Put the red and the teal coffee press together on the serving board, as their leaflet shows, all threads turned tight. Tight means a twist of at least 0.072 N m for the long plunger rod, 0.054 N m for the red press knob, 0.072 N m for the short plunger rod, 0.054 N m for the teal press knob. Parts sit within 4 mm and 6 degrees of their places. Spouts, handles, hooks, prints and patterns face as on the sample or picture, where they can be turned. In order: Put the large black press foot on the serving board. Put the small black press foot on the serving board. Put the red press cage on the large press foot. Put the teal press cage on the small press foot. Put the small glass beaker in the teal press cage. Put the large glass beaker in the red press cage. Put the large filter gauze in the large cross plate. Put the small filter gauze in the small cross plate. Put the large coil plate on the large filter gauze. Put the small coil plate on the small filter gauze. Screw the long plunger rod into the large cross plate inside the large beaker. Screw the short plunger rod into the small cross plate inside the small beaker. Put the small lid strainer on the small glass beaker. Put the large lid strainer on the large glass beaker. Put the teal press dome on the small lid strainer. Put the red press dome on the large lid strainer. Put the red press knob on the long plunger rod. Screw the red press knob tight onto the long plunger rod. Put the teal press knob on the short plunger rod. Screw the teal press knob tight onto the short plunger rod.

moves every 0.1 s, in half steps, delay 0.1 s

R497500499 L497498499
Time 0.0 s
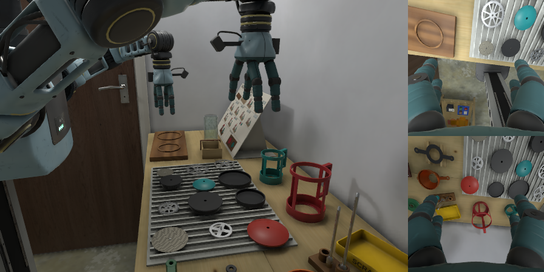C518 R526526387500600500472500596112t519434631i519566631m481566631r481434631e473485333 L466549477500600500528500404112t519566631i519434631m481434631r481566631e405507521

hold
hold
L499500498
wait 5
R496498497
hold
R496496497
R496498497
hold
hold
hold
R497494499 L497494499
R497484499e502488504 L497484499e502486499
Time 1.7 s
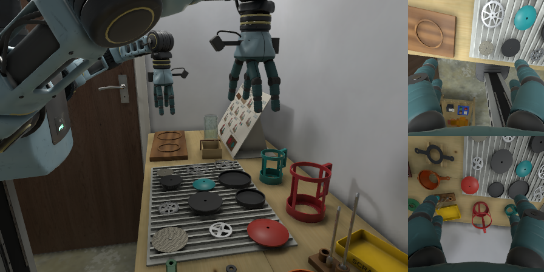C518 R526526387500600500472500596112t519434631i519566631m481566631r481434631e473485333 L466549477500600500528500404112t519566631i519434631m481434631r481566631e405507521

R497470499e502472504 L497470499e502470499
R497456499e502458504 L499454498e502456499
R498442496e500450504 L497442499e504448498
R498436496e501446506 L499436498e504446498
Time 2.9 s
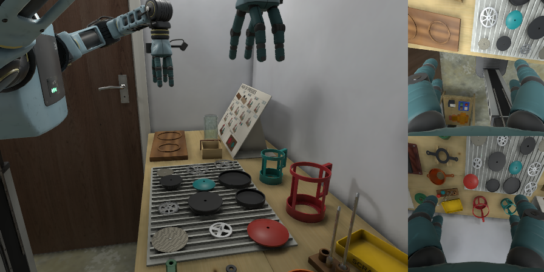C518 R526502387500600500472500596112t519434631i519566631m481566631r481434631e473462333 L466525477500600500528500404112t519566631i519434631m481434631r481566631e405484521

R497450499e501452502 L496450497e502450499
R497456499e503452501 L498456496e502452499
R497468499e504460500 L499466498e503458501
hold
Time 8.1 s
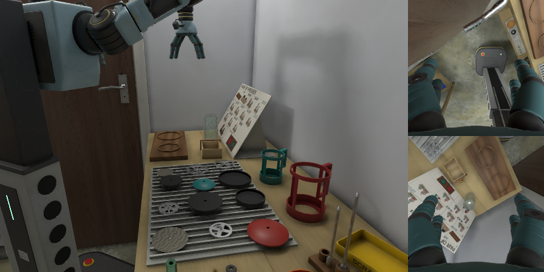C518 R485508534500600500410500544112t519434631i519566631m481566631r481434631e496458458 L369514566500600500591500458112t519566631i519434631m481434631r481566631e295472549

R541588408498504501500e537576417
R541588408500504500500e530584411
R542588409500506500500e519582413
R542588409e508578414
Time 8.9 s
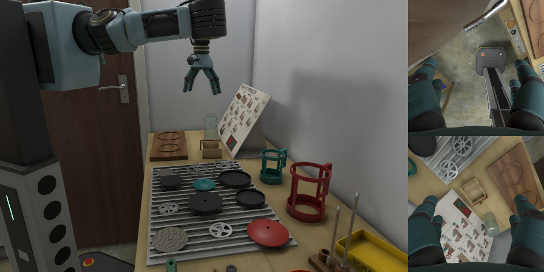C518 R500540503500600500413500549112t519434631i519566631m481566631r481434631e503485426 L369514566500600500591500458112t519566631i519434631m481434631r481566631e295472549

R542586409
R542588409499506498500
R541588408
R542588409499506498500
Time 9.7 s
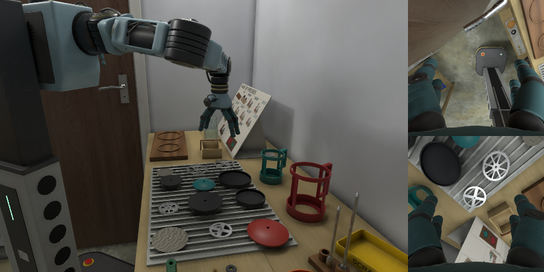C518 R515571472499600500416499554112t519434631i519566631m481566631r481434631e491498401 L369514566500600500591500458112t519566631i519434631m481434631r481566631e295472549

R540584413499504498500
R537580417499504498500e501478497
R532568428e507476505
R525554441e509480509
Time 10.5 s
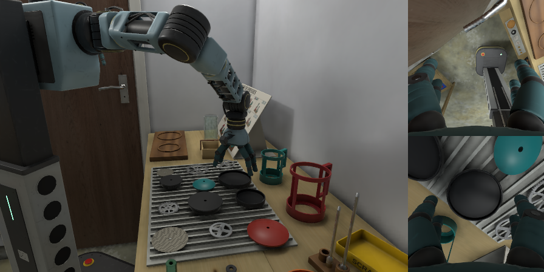C518 R527594449500600500418500557112t519434631i519566631m481566631r481434631e490493399 L369514566500600500591500458112t519566631i519434631m481434631r481566631e295472549

R497498499
hold
R497498499500502500500
R497500499
R498506496
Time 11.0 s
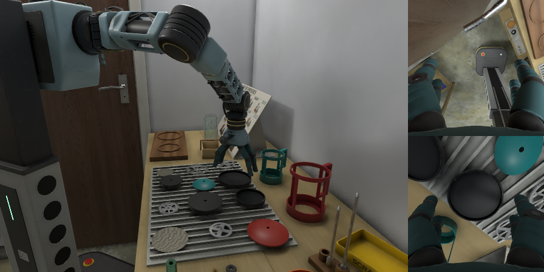C518 R527594449500600500418500557112t519434631i519566631m481566631r481434631e490493399 L369514566500600500591500458112t519566631i519434631m481434631r481566631e295472549

R500514496
R500520496e513494516
R500522496502502499500e514494517
R498524496e515494519
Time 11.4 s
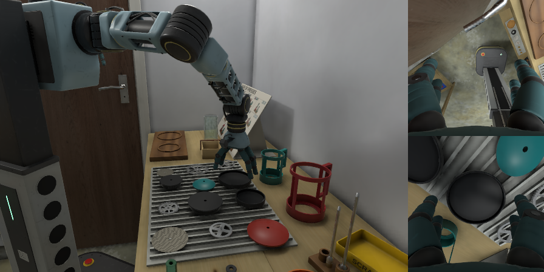C518 R527597448500600500418500557112t519434631i519566631m481566631r481434631e491493401 L369514566500600500591500458112t519566631i519434631m481434631r481566631e295472549

R499526498e517496523
R499528498499500498500e519498526
R499528498e516500525
R497518499e512500518
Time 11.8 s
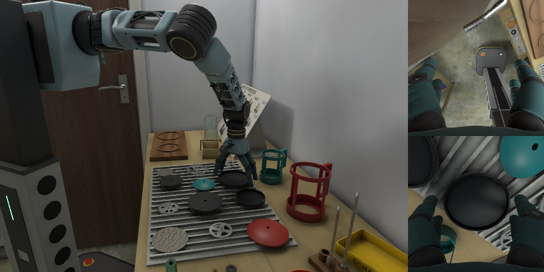C518 R527602448500600500419500558112t519434631i519566631m481566631r481434631e494492404 L369514566500600500591500458112t519566631i519434631m481434631r481566631e295472549

R497508499
hold
hold
hold
hold
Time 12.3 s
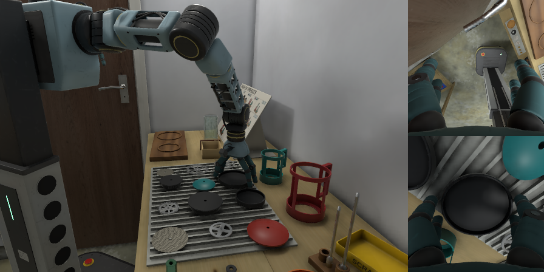C518 R527603448500600500419501558112t519434631i519566631m481566631r481434631e495492407 L369514566500600500591500458112t519566631i519434631m481434631r481566631e295472549

hold
R496498502
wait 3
Rt500505500i500495500m500495500r500505500
hold
Rt500505500
Rt500504500i500496500m500496500r500504500
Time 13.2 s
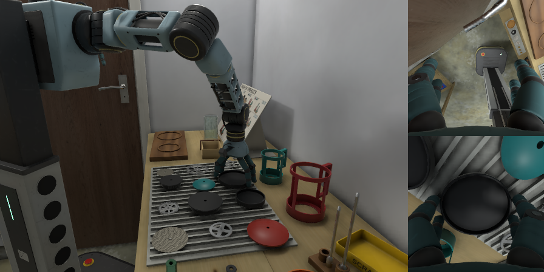C518 R527603448500600500419501558107t519439631i519561631m481561631r481439631e495492407 L369514566500600500591500458112t519566631i519434631m481434631r481566631e295472549

Rt500505500i500496500m500496500r500504500
Rt500499500i500501500m500501500r500504500
Rt500504501i500492502m500492502r500507502
Rt500510502i500483503m500483503r500515503
Rt500516502i500476503m500476503r500523503
hold
Rm500478503
hold
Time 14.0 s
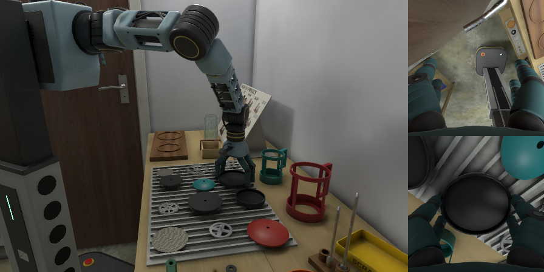C518 R527603448500600500419501558100t519443631i519559631m481559631r481442632e495492407 L369514566500600500591500458112t519566631i519434631m481434631r481566631e295472549

hold
R491472509500498500500
R484448525500496500500
R466438555500490500500
R450444581500486500500
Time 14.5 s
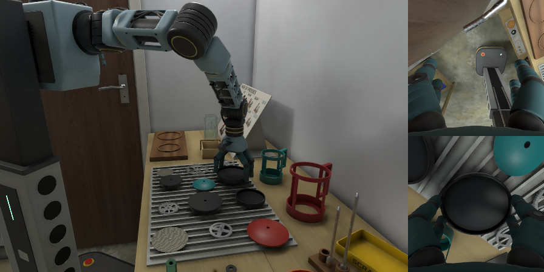C518 R525598451500600500418501557100t519443631i519559631m481559631r481442632e494491405 L369514566500600500591500458112t519566631i519434631m481434631r481566631e295472549

R437456602500484500500
R432466609500482500500
R429474613501480502500
R427478614501478502500
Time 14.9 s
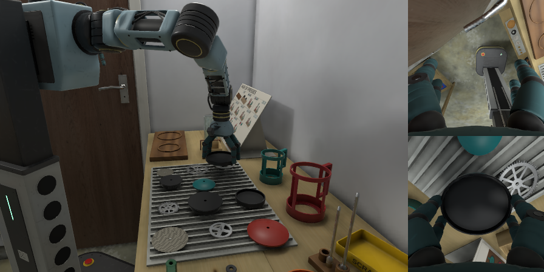C518 R515591468501600499412501548100t519443631i519559631m481559631r481442632e496491408 L369514566500600500591500458112t519566631i519434631m481434631r481566631e295472549

R427484614503476501500
R427488614501474502500
R428494616500474500500
R428496616500474500500e525508614
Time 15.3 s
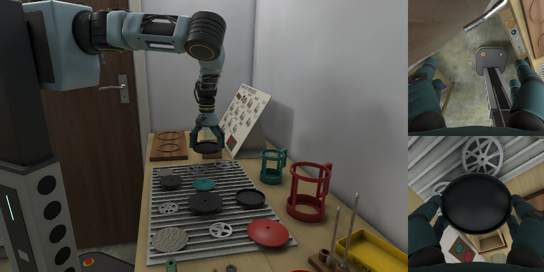C518 R503589488500600499406500535100t519443631i519559631m481559631r481442632e502493421 L369514566500600500591500458112t519566631i519434631m481434631r481566631e295472549

R428498616502474499500
R430498615503474501500
R429500613501474502500
R427500614501474502500
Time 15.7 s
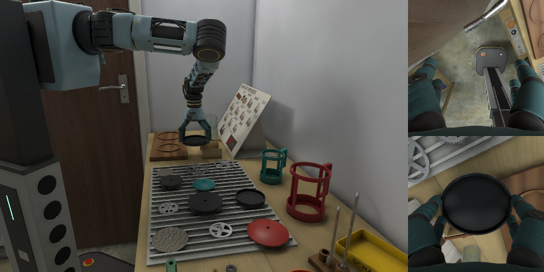C518 R491589509500600499402500520100t519443631i519559631m481559631r481442632e505495442 L369514566500600500591500458112t519566631i519434631m481434631r481566631e295472549

R427500614503474501500
R427500614502474499500e467512620
R427502614502476499500e455516619
R429504613502476499500e446516615
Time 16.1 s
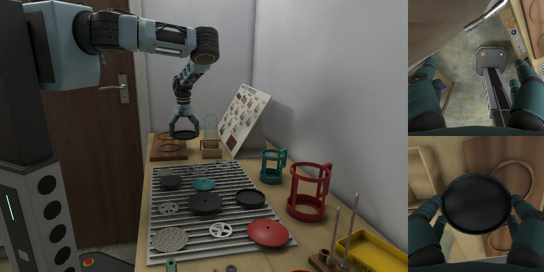C518 R478589529500600499400500504100t519443631i519559631m481559631r481442632e501498463 L369514566500600500591500458112t519566631i519434631m481434631r481566631e295472549

R429508613503478501500
R429510613503478501500
R432512609503482501500
R437514602502484499500
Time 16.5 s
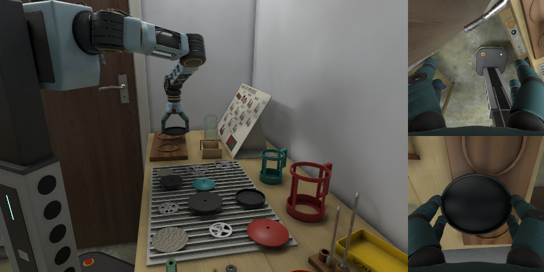C518 R466591549500600499400500491100t519443631i519559631m481559631r481442632e491501482 L369514566500600500591500458112t519566631i519434631m481434631r481566631e295472549

R448518585502488499500
R462522564502490499500
R480518534
R493510513
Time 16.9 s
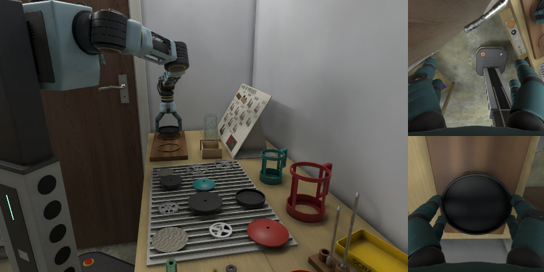C518 R457594564500600499401500483100t519443631i519559631m481559631r481442632e476507496 L369514566500600500591500458112t519566631i519434631m481434631r481566631e295472549

hold
hold
hold
hold
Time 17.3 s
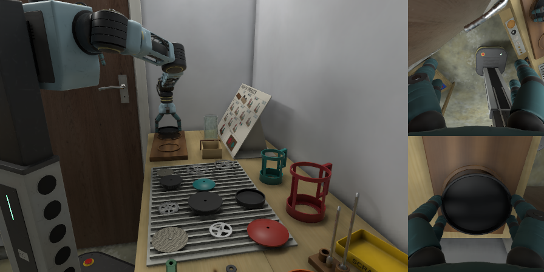C518 R456595565500600500401500483100t519443631i519559631m481559631r481442632e473508497 L369514566500600500591500458112t519566631i519434631m481434631r481566631e295472549

hold
hold
R503498496
R504498495
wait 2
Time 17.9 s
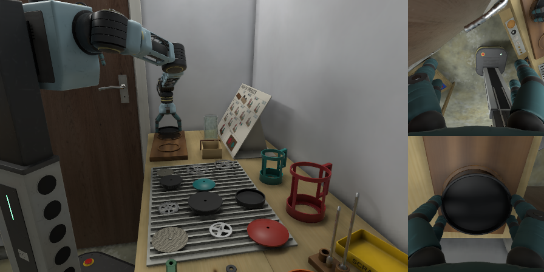C518 R457595565500600500401500483100t519443631i519559631m481559631r481442632e473508497 L369514566500600500591500458112t519566631i519434631m481434631r481566631e295472549

hold
R500512496503500501500
R502526495
R502532495
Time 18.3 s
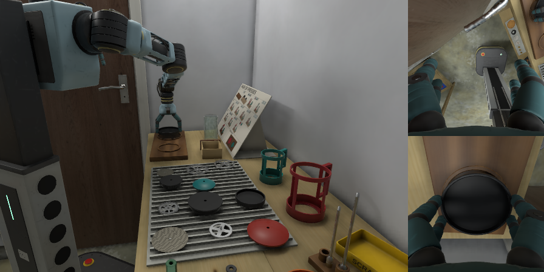C518 R457596565500600500401500483100t519443631i519559631m481559631r481442632e474508497 L369514566500600500591500458112t519566631i519434631m481434631r481566631e295472549

R503530496502500499500
R501520497
R501508497
hold
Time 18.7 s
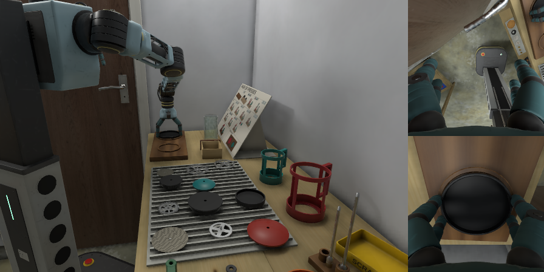C518 R457601564500600501401500483100t519443631i519559631m481559631r481442632e472511497 L369514566500600500591500458112t519566631i519434631m481434631r481566631e295472549

hold
hold
R502478499
R502458499
R502458499
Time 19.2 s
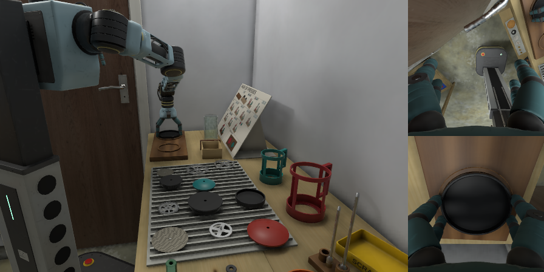C518 R457600565500600501401500483100t519443631i519559631m481559631r481442632e472511497 L369514566500600500591500458112t519566631i519434631m481434631r481566631e295472549

Rt499514503i501478503m501478503r501521503
hold
hold
hold
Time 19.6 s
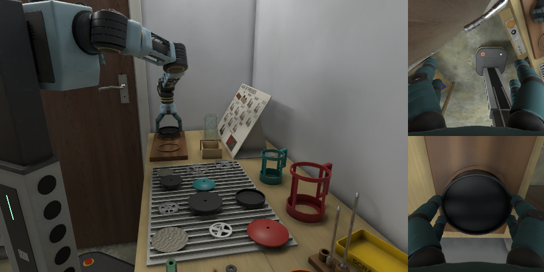C518 R457595565500600501401501483100t519442632i519559631m481559631r481442632e475508496 L369514566500600500591500458112t519566631i519434631m481434631r481566631e295472549

R499512498
R498524496
R498532496
R500530496
R501520497500500500500
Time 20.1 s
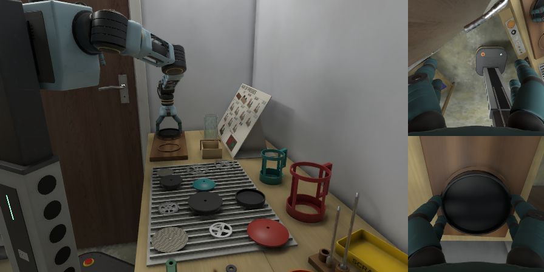C518 R457599565500600501401501483100t519442632i519559631m481559631r481442632e473510497 L369514566500600500591500458112t519566631i519434631m481434631r481566631e295472549

R501508497
hold
hold
hold
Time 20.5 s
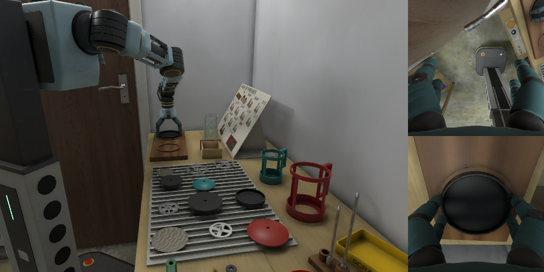C518 R457601565500600501401500483100t519442632i519559631m481559631r481442632e471511497 L369514566500600500591500458112t519566631i519434631m481434631r481566631e295472549

R501490497
R501478497
R502468499
R501464497
R501474497
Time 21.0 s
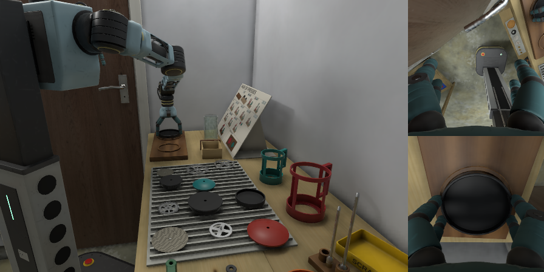C518 R457598565500600501401501483100t519442632i519559631m481559631r481442632e473510497 L369514566500600500591500458112t519566631i519434631m481434631r481566631e295472549

hold
hold
Ri501478503m501478503r501521503
Ri501478503m501478503r501521503
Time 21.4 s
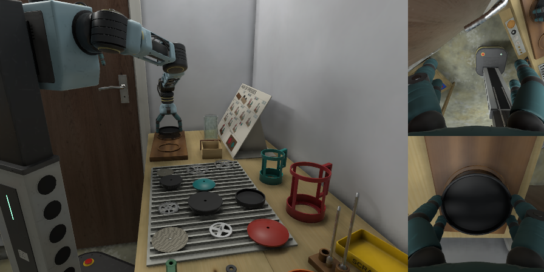C518 R457595565500600501401501483100t519442632i519559631m481559631r481442632e474508496 L369514566500600500591500458112t519566631i519434631m481434631r481566631e295472549

Ri501478503m501478503r501521503
R498506496i501478503m501478503r501521502
R498518496i501478503m501478503r501521502
R498528496i501478503m501478503r501521502
R498532496i501477503m501478503r501521503
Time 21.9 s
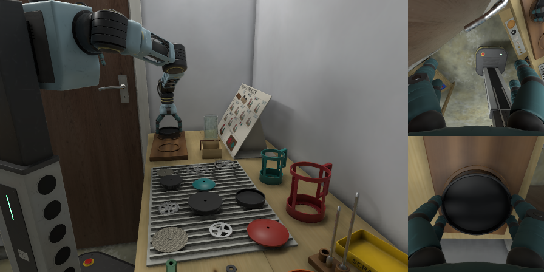C518 R457597565500600501401500483100t519442632i519559631m481559631r481442632e474509497 L369514566500600500591500458112t519566631i519434631m481434631r481566631e295472549

R498526496i501477503m501478503r501521503
Ri501477503m501478503r501521503
Ri501478503m501478503r501521502
Ri501478503m501478503r501521502
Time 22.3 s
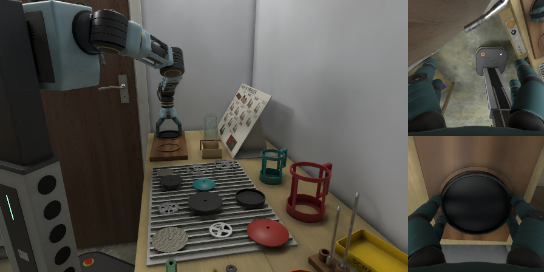C518 R457601565500600501401500483100t519442632i519559631m481559631r481442632e471511497 L369514566500600500591500458112t519566631i519434631m481434631r481566631e295472549

Ri501478503m501478503r501521503
Ri501477503m501478503r501521503
Rt499511502i501483503m501483503r501516503
Rt500504501i500494501m500494501r500505501
Rt500499500i500501500m500501500r500499500
Rt500497500i500503500m500503500r500497500
Rt500495500i500505500m500505500r500495500
Rt500494500i500505500m500505500r500494500
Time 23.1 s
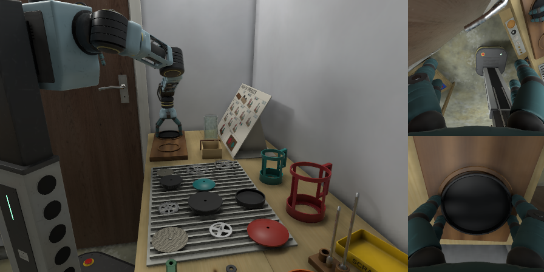C518 R457601565500600501401501483105t519440632i519561631m481561631r481440632e471512497 L369514566500600500591500458112t519566631i519434631m481434631r481566631e295472549

Rt500494499i500504500r500494499
R501502497500500500500t500496499i500502500r500496499
Rt500499500
Rr500501500
